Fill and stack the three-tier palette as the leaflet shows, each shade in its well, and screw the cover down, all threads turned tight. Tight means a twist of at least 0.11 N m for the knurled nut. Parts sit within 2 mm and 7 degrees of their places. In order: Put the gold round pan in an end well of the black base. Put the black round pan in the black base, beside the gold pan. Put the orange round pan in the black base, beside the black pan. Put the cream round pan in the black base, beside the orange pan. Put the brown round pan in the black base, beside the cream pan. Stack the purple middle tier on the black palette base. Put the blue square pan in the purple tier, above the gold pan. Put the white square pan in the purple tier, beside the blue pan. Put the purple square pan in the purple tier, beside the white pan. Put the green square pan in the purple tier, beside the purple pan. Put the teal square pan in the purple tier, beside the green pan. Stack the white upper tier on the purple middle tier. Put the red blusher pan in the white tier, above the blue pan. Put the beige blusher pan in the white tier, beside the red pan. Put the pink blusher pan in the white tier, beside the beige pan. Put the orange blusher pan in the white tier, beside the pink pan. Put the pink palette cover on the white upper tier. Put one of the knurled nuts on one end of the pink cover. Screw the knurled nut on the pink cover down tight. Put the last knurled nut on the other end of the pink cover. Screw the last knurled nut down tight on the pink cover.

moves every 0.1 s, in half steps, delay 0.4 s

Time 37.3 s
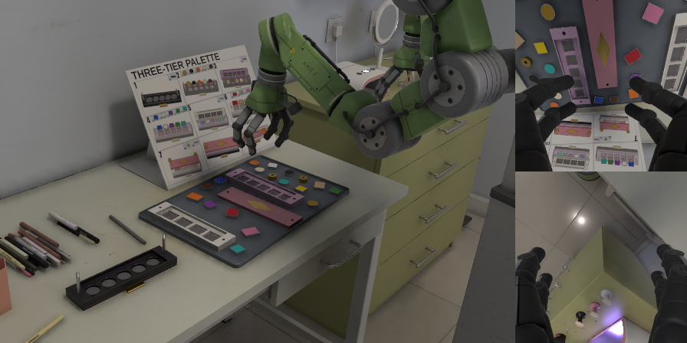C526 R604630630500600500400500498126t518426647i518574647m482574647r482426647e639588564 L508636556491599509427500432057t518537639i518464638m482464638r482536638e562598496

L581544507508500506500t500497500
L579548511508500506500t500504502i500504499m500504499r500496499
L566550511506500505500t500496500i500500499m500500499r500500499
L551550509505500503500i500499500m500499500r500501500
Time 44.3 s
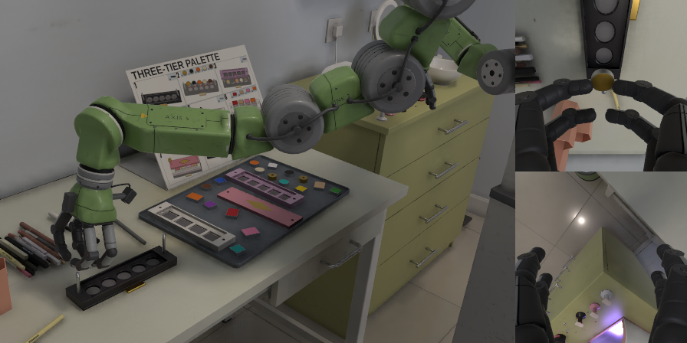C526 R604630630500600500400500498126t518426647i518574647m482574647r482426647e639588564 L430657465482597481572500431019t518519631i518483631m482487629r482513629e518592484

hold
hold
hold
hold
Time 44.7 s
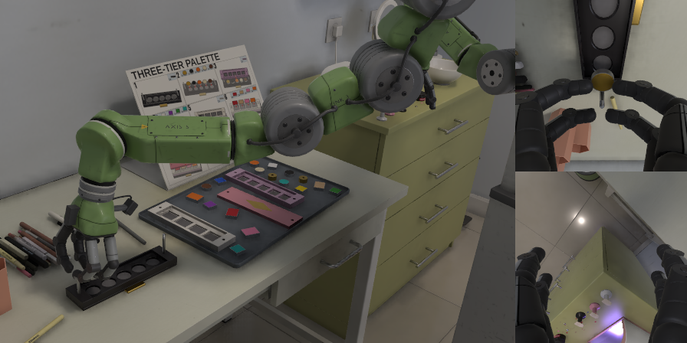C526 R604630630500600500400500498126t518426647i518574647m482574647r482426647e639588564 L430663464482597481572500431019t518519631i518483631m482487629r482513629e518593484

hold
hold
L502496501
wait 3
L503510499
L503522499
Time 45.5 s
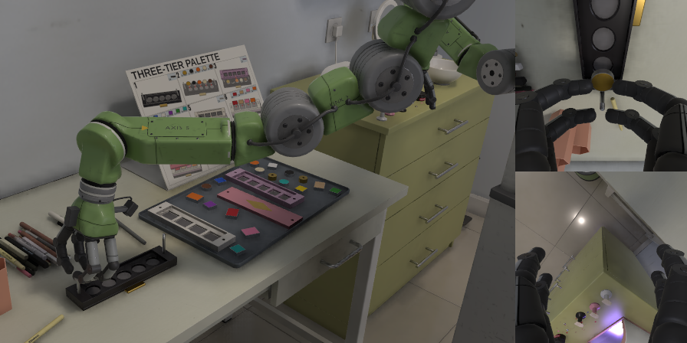C526 R604630630500600500400500498126t518426647i518574647m482574647r482426647e639588564 L430663464482597481572500431019t518519631i518483631m482487629r482513629e518593484

L503528499
L503524499
L503520499
L503512499
L502504501
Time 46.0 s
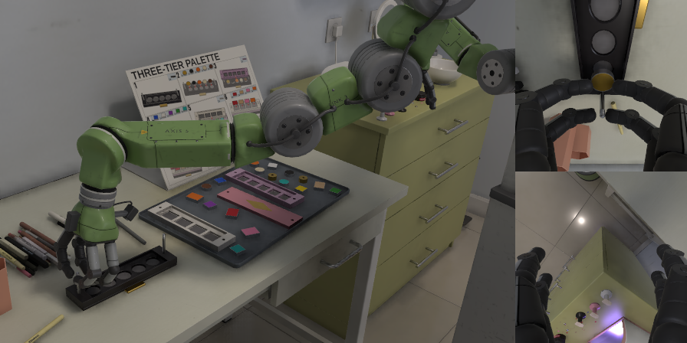C526 R604630630500600500400500498126t518426647i518574647m482574647r482426647e639588564 L430667464482597481572500431019t518519631i518483631m482487629r482513629e517593484

hold
hold
L503500499
Li500502499
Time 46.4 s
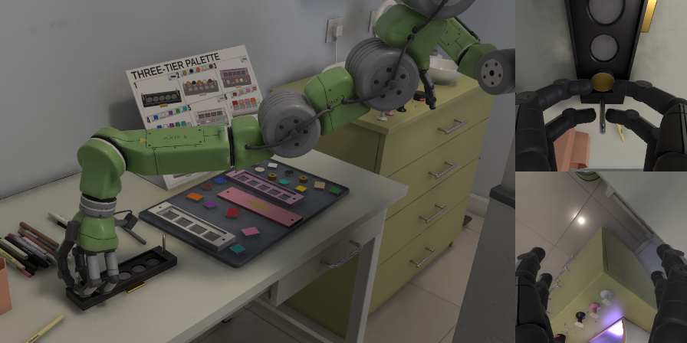C526 R604630630500600500400500498126t518426647i518574647m482574647r482426647e639588564 L430671464482597481572500431019t518519631i518483631m482487629r482513629e516593484

Lt500499500i500501500
Lt500501500i500499500m500499500r500501500
Lt500502500m500498500r500502500
Lt500503500i500497500m500497500r500503500
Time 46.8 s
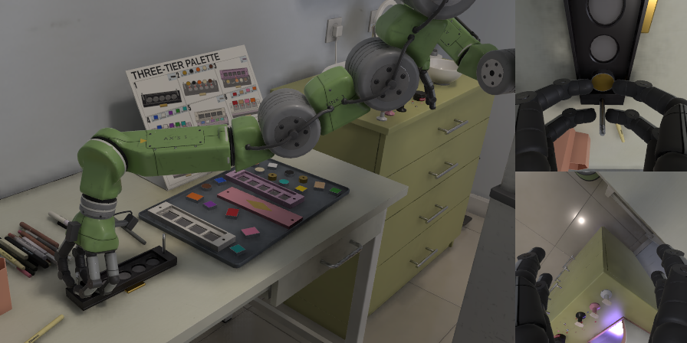C526 R604630630500600500400500498126t518426647i518574647m482574647r482426647e639588564 L430671464482597481572500431019t518519631i518483631m482487629r482513629e516593484

Lt500503500i500496500m500497500r500503500
Lt500504500m500497500r500503500
Li500497500
Li500497500
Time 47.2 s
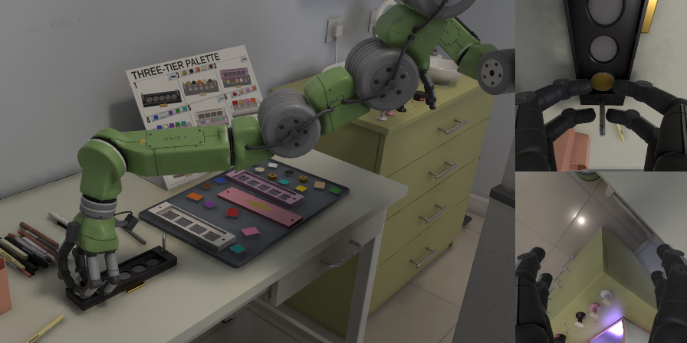C526 R604630630500600500400500498126t518426647i518574647m482574647r482426647e639588564 L430671464482597481572500431021t518520631i518483631m482486629r482514629e516593484

Lt500502501
L502494501i500498501
L502478501
L503454499t500502501
L503428499500498500500t500499500i500500501m500498500r500502500
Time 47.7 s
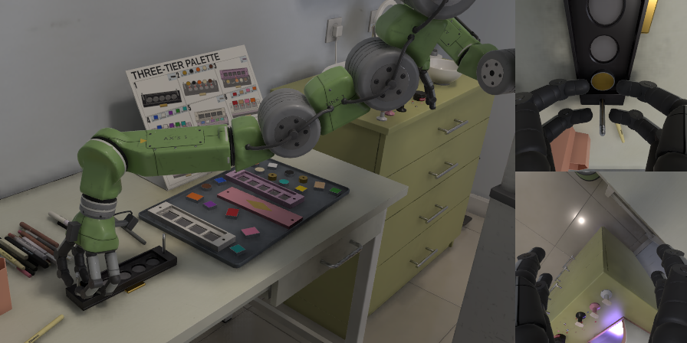C526 R604630630500600500400500498126t518426647i518574647m482574647r482426647e639588564 L430671464482597481572500431027t518523630i518480630m482483629r482517629e516593484

L506414505t500497500i500501500m500498501r500502501
L525424532500494500500t500497499m500497501r500502501
L545444559500492500500m500498501r500502501
L563472578501490498500
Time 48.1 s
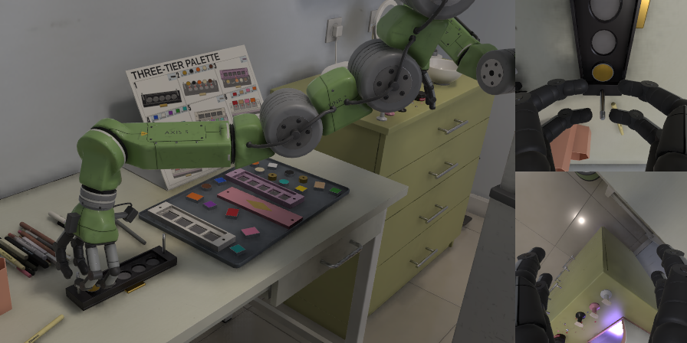C526 R604630630500600500400500498126t518426647i518574647m482574647r482426647e639588564 L430665464482597481572500431030t518525631i518478631m482483629r482518629e517593484

L567488587501490498500t500499500m500499501r500501501
L569500592501488498500
L569502592501488498500
L570502591501488498500
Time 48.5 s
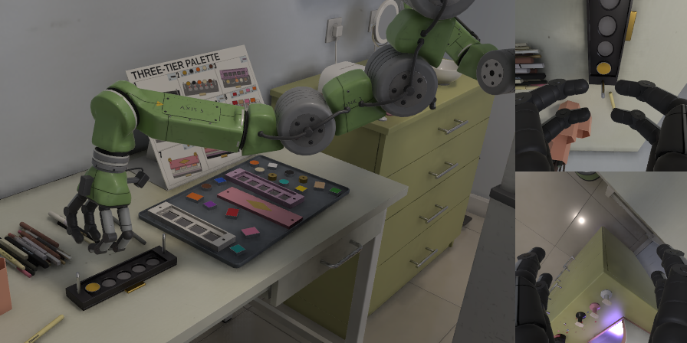C526 R604630630500600500400500498126t518426647i518574647m482574647r482426647e639588564 L438651475482596480576500435026t518522631i518479631m482480630r482520630e526594489

L570502591501490498500
L569502592501490498500
L569502592501490498500
L571502593501488498500
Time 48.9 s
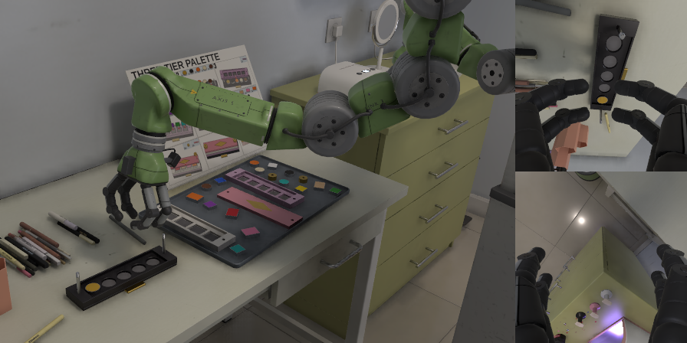C526 R604630630500600500400500498126t518426647i518574647m482574647r482426647e639588564 L450651491484596479580500440026t518521631i518479631m482479631r482521631e535596493

L570502591501488498500
L570504591501490498500
L570504591501490498500
L569502592501488498500
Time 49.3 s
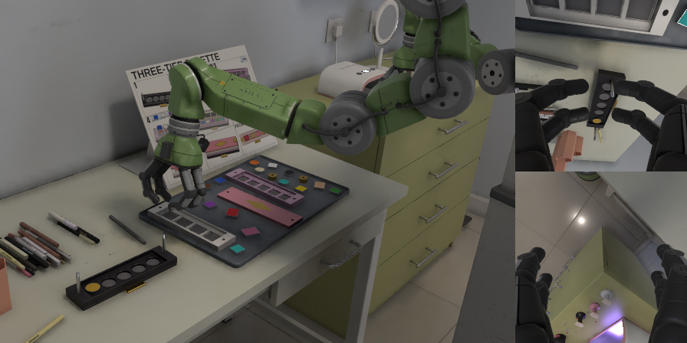C526 R604630630500600500400500498126t518426647i518574647m482574647r482426647e639588564 L465651510486596478584500446026t518521631i518479631m482479631r482521631e545597497

L569502592501488498500
L569502592503490499500
L569502592503490499500
L570502591501488498500
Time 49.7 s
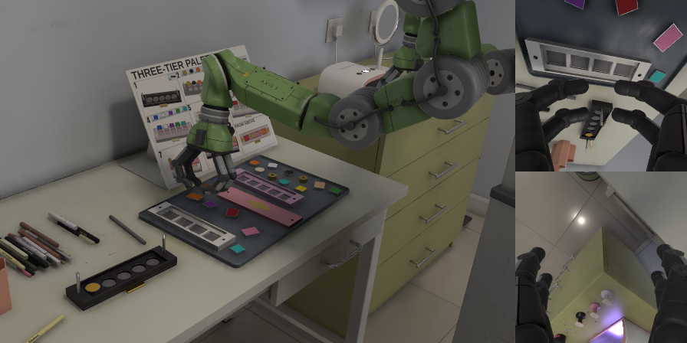C526 R604630630500600500400500498126t518426647i518574647m482574647r482426647e639588564 L479652529487596476588500453026t518521631i518479631m482479631r482521631e551595500

L570502591501488498500
L570502591503490499500
L569500592503490499500
L569500592501490498500
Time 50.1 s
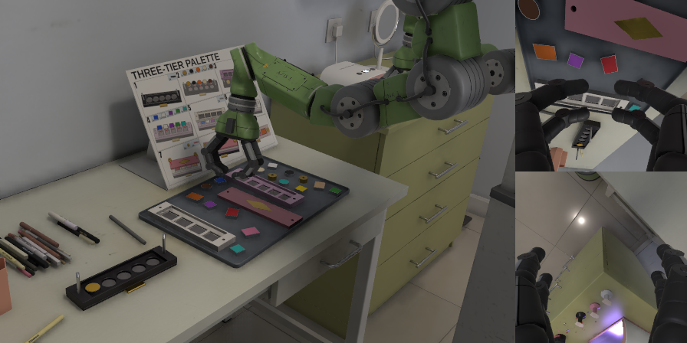C526 R604630630500600500400500498126t518426647i518574647m482574647r482426647e639588564 L495652551489596475592500461026t518521631i518479631m482479631r482521631e552592508

L570500591501490498500
L568500590503490499500
L567502587503490499500
L560510579503490499500
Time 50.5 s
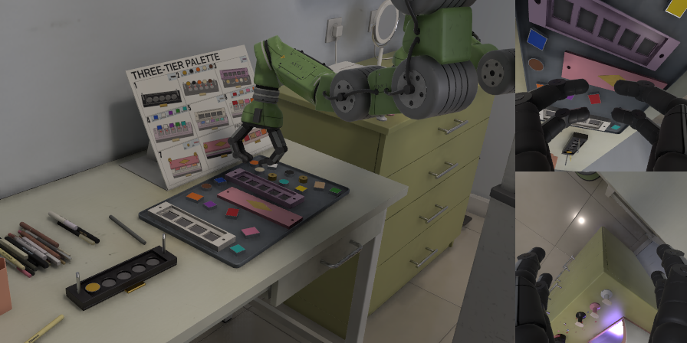C526 R604630630500600500400500498126t518426647i518574647m482574647r482426647e639588564 L507652567491596475594500467026t518521631i518479631m482479631r482521631e552589515

L551518566503492499500
L533526542
L517528519
L505520504
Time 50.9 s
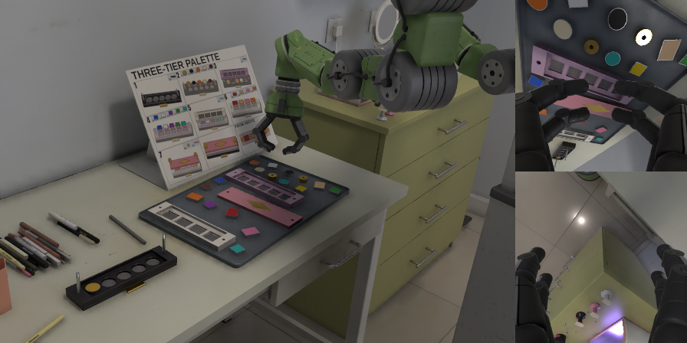C526 R604630630500600500400500498126t518426647i518574647m482574647r482426647e639588564 L522653586493596474596500474026t518521631i518479631m482479631r482521631e553584528

hold
L499500497500500500500
hold
hold
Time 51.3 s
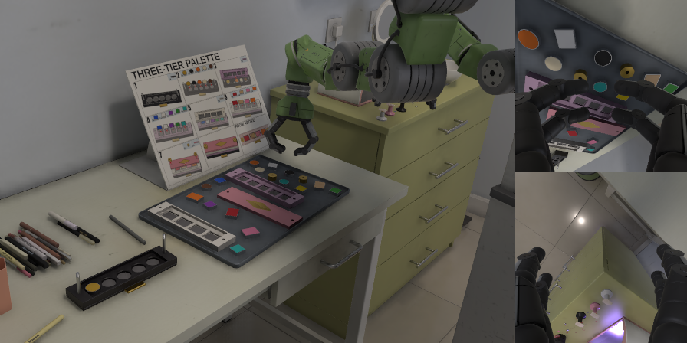C526 R604630630500600500400500498126t518426647i518574647m482574647r482426647e639588564 L528658594494596474597500476026t518521631i518479631m482479631r482521631e554582537

hold
hold
hold
L498498495
hold
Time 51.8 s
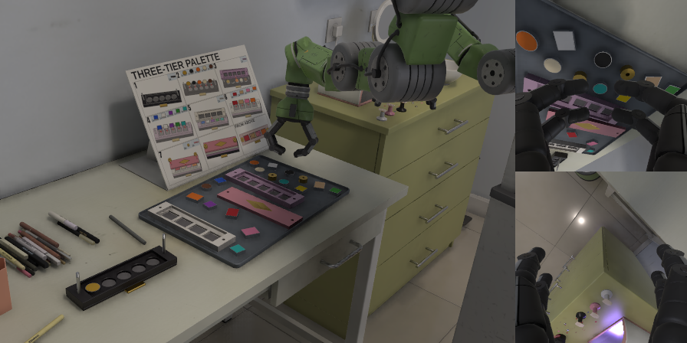C526 R604630630500600500400500498126t518426647i518574647m482574647r482426647e639588564 L528659594494596474597500476026t518521631i518479631m482479631r482521631e553583538

L499500497
hold
hold
L501514498t500502500i500498500m500498500r500502500
L504530497
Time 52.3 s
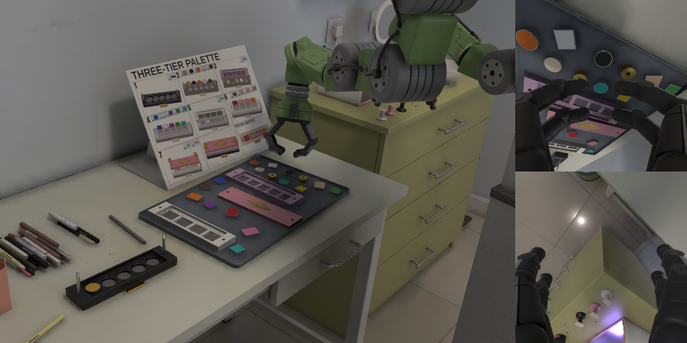C526 R604630630500600500400500498126t518426647i518574647m482574647r482426647e639588564 L527659594494597474597500476026t518521631i518479631m482479631r482521631e553583537

L504542497r500502500
L504542497502500501500
L502538496
L502532496
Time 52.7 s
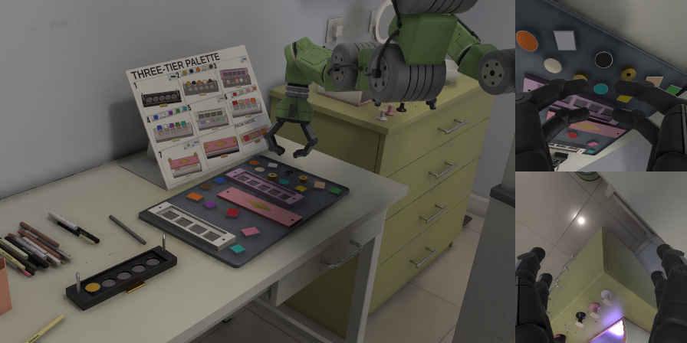C526 R604630630500600500400500498126t518426647i518574647m482574647r482426647e639588564 L527660594494596474597500476026t518521631i518479631m482479631r482521631e553583538

L501522498
L501514498
L501508498
hold
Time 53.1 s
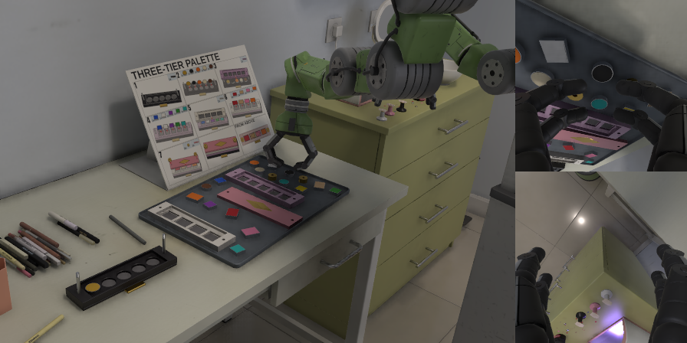C526 R604630630500600500400500498126t518426647i518574647m482574647r482426647e639588564 L528670594494596474597500476029t518523631i518477631m482477631r482523631e553586539

hold
hold
Lt500494500i500506500m500505500r500495500
hold
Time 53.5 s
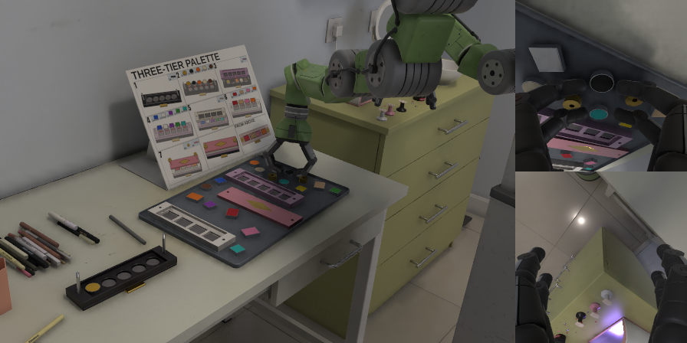C526 R604630630500600500400500498126t518426647i518574647m482574647r482426647e639588564 L528673594494597475597500477029t518523631i518477631m482477631r482523631e553587540

Lm500505500r500495500
Lt500502500i500501500m500502500r500498500
Lt500501499i500504498m500502499r500498499
Lt500500499
L502488496t500498499i500504498m500503499r500497499
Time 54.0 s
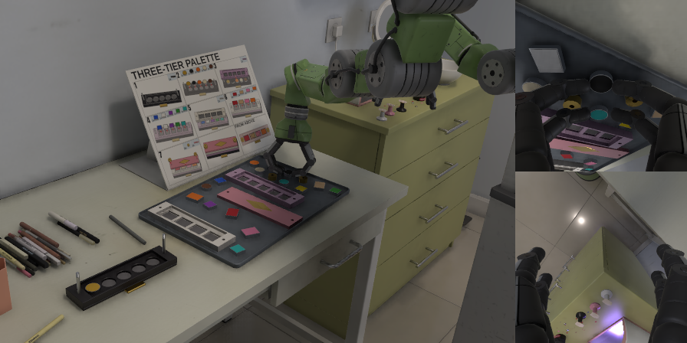C526 R604630630500600500400500498126t518426647i518574647m482574647r482426647e639588564 L528673594494597475597500476021t518518631i518481631m482482631r482518631e553587540

L502470496
L498446495500502500500t500497499
L492426489i500503499
L478430467500504500500r500499499
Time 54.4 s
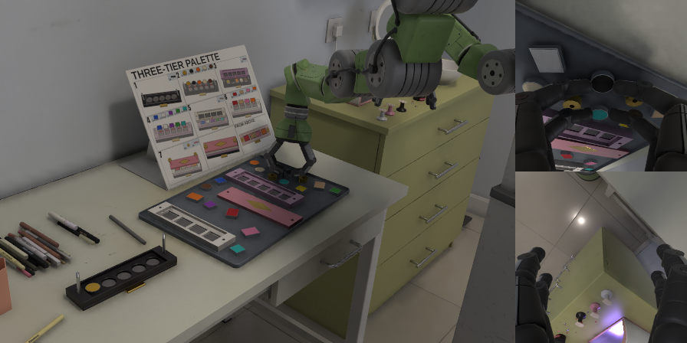C526 R604630630500600500400500498126t518426647i518574647m482574647r482426647e639588564 L528673594494597475597500476020t518519630i518483630m482483630r482517630e553587540

L458452440498508499500
L442476417498510499500
L434488409498510499500e493522435
L434494407498510499500e497524437
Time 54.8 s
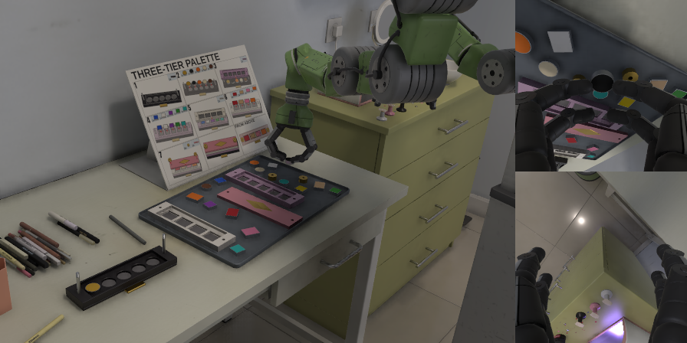C526 R604630630500600500400500498126t518426647i518574647m482574647r482426647e639588564 L527661593493597476597501475020t518519630i518483630m482485630r482515630e554584536

L434496407497512501500e497520441
L434496409497512501500e499514446
L436496410497510501500e501514452
L436496410499510502500e501514456
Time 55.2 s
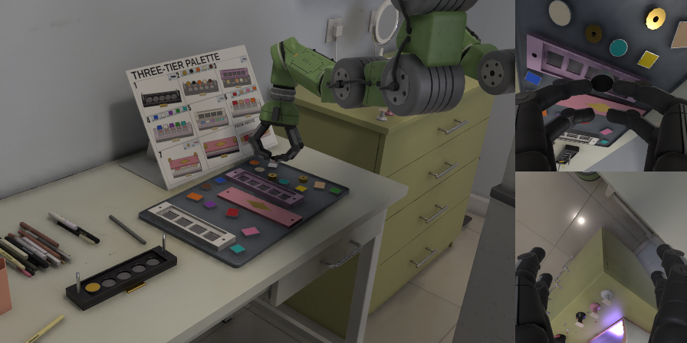C526 R604630630500600500400500498126t518426647i518574647m482574647r482426647e639588564 L513656574492597476595500467019t518519630i518483631m482485630r482514629e553588520

Re499498502 L436494410499510502500e502516459
L436494410499510502500
L436496410497512501500
L436496410497512501500
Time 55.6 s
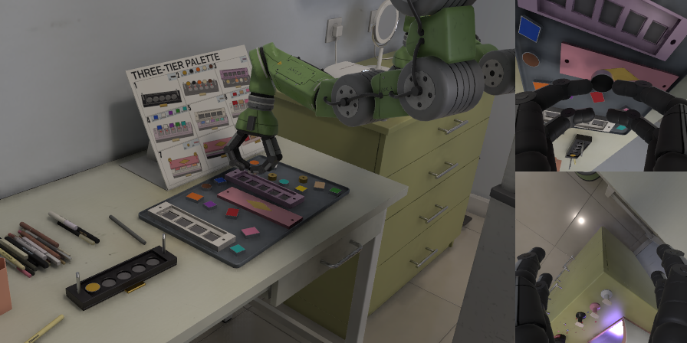C526 R604630630500600500400500498126t518426647i518574647m482574647r482426647e639588564 L499655555490597477592500460019t518519630i518483631m482485630r482514629e553591509

L436494410499510502500
L436494410499510502500
L436494410499510502500
L435494412499510502500
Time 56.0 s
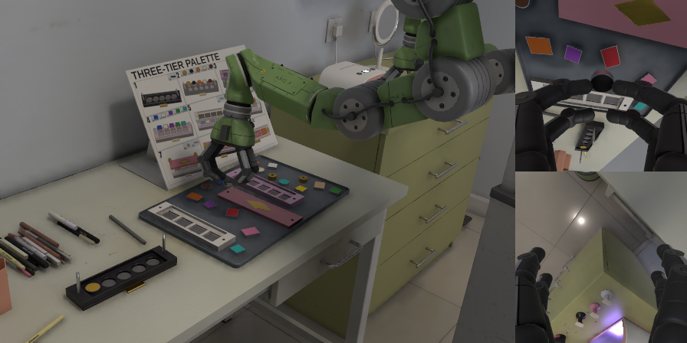C526 R604630630500600500400500498126t518426647i518574647m482574647r482426647e639588564 L486654537488597478588500453019t518519630i518483631m482485630r482514629e553593502

L435494412499510502500
L435494412499512502500
L437494413499512502500
L436494410499510502500
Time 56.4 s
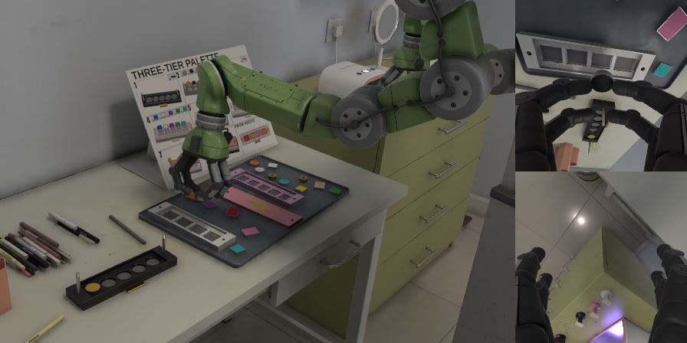C526 R604630630500600500400500498126t518426647i518574647m482574647r482426647e639588564 L474653521487597479585500447019t518519630i518483631m482485630r482514629e551594499

L436494410499510502500
L435494412499512502500
L435494412499512502500
L435496412499510502500
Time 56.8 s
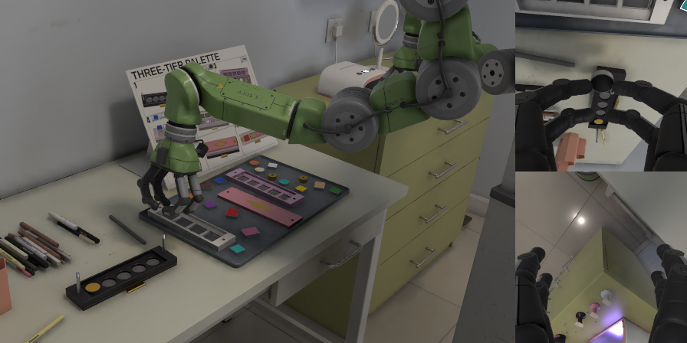C526 R604630630500600500400500498126t518426647i518574647m482574647r482426647e639588564 L460652502485597480580500440019t518519630i518483631m482485630r482514629e545595496

L435500412499510502500
L446516426499508502500
L465540452
L484554477499502502500
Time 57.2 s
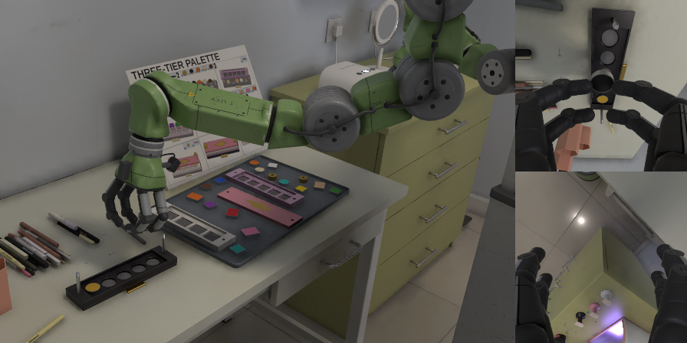C526 R604630630500600500400500498126t518426647i518574647m482574647r482426647e639588564 L445652481483597481575500434019t518519630i518483631m482485630r482514629e532593491

L496548494
L502530501
L501512503
hold
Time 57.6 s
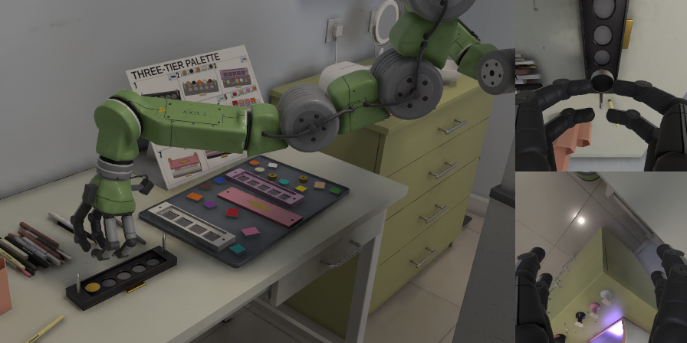C526 R604630629500600500400500498126t518426647i518574647m482574647r482426647e639588564 L436658471483597482572500431019t518518630i518483631m482485630r482514629e525592487

L502498501
hold
hold
hold
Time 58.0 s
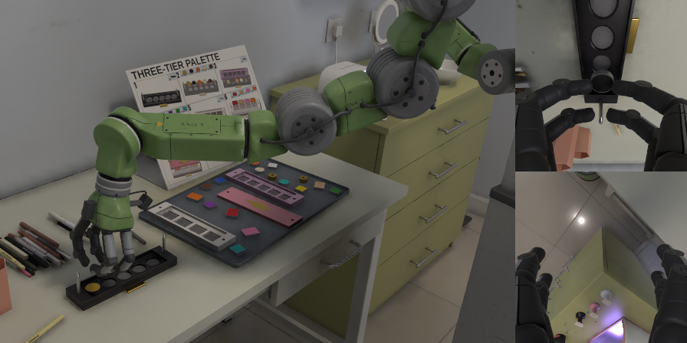C526 R604630630500600500400500498126t518426647i518574647m482574647r482426647e639588564 L436663470482597482572500431019t518518630i518483631m482485630r482514629e524593486

L504498502
hold
L504496502
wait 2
L503510499e496488500
L503524499e496492500
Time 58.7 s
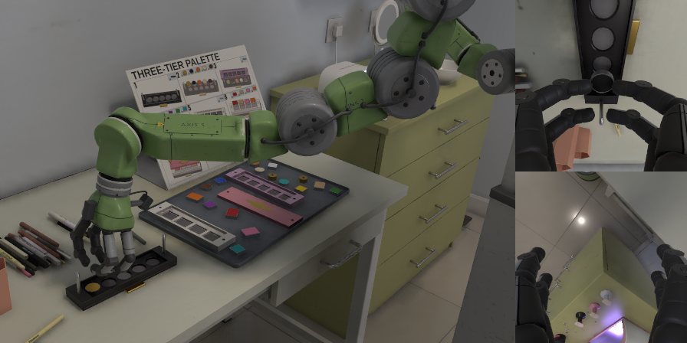C526 R604630630500600500400500498126t518426647i518574647m482574647r482426647e639588564 L436663470482597482572500431019t518518630i518483631m482485630r482514629e524593487

L503528499
L504528500
L500518500499500502500
L503514499
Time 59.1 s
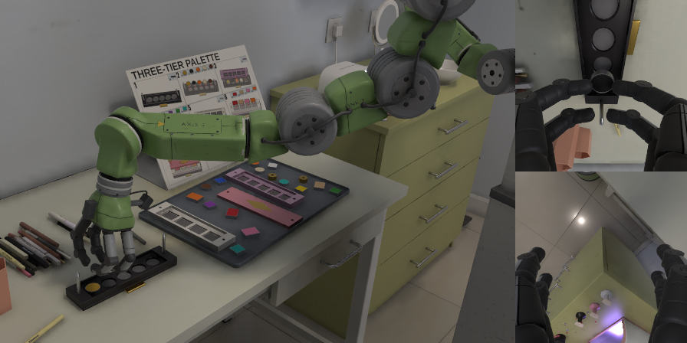C526 R604630630500600500400500498126t518426647i518574647m482574647r482426647e639587564 L436665471482597482572500431019t518518630i518483631m482485630r482514629e523592487

L502506501
hold
hold
L503498499
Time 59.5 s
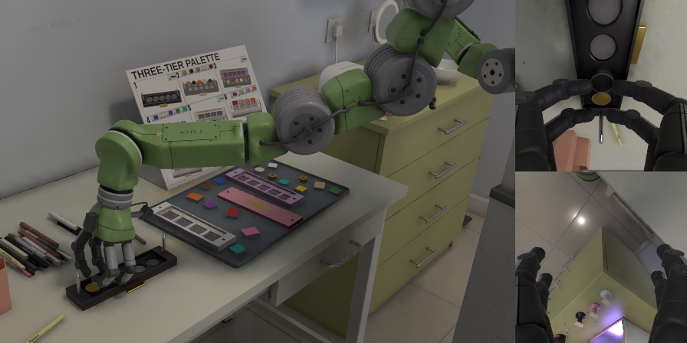C526 R604630630500600500400500498126t518426647i518574647m482574647r482426647e639587564 L436670470482597481572500431019t518518630i518483631m482485630r482514629e523593487

Li500502500m500501500
Lt500499500i500501500m500501500
Lt500501500i500499500m500499500r500501500
Lt500502500m500498500r500502500
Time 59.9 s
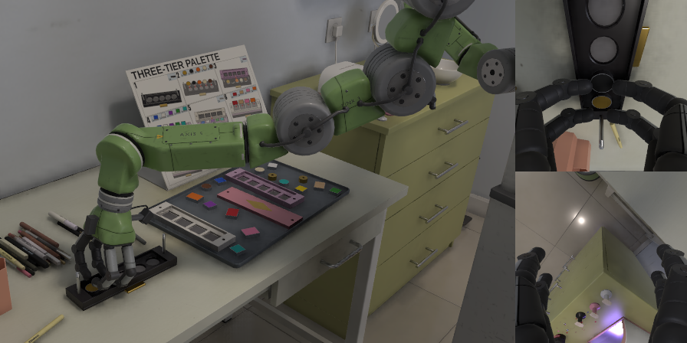C526 R604630630500600500400500498126t518426647i518574647m482574647r482426647e639587564 L436671471482597481572500431019t518518630i518483631m482485630r482514629e523593487

Lt500503500i500497500m500497500r500503500
Li500497500m500497500r500503500
Lt500502500i500497500
Li500497500
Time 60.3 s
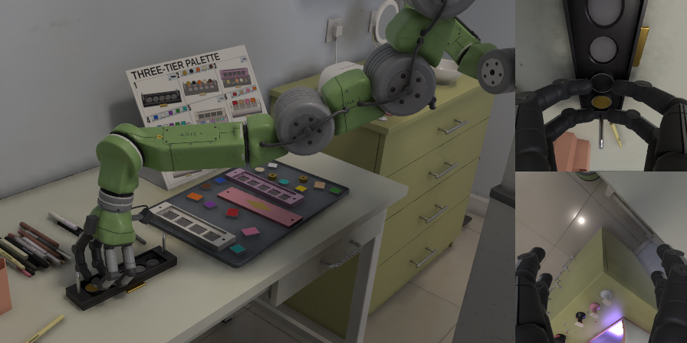C526 R604630630500600500400500498126t518426647i518574647m482574647r482426647e639587564 L436671470482597481572500431020t518519630i518483631m482485630r482514629e523593487

L503494499m500499500
L503478499
L502456501m500498500r500501500
L500430500t500499500i500501500r500502501
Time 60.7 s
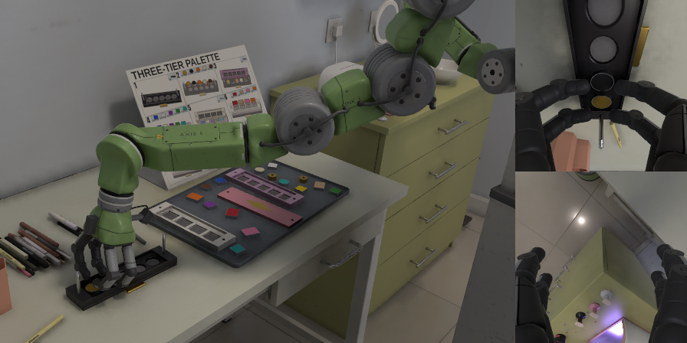C526 R604630630500600500400500498126t518426647i518574647m482574647r482426647e639587564 L436671470482597481572500431025t518521630i518480630m482482630r482517629e523593487

L506416505i500501500m500498500r500502501
L521422530501500498500m500499501r500502501
L540444561502500496500m500499501
L555472581r500501501
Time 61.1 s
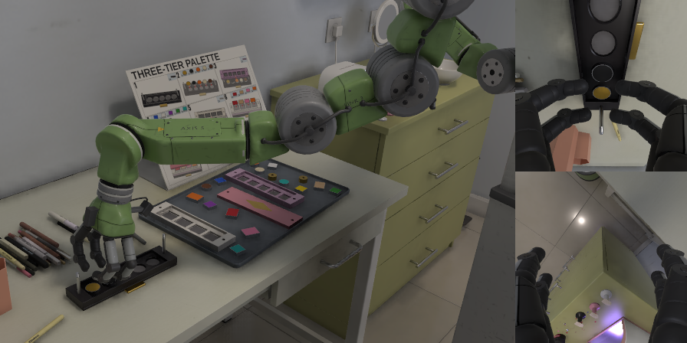C526 R604630630500600500400500498126t518426647i518574647m482574647r482426647e639587564 L436663471482596481572500431027t518522630i518479630m482481630r482518629e524592487

L561490591502500496500
L564500594504500497500
L563502596504500497500
L563504596504500495500
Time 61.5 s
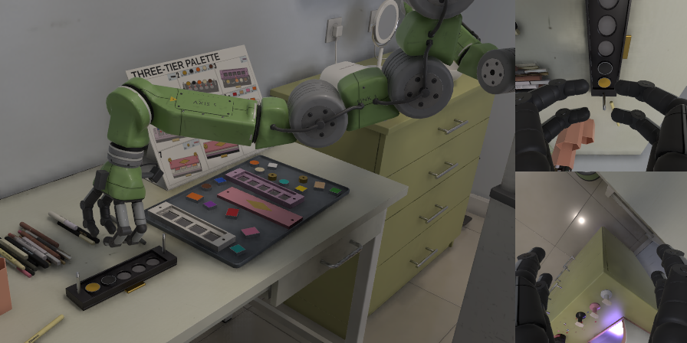C526 R604630629500600500400500498126t518426647i518574647m482574647r482426647e639587564 L441651479482597482572500431025t518521630i518479630m482480630r482520630e528590489

L563504596
L561504595
L563504596504500497500
L564502594504500495500
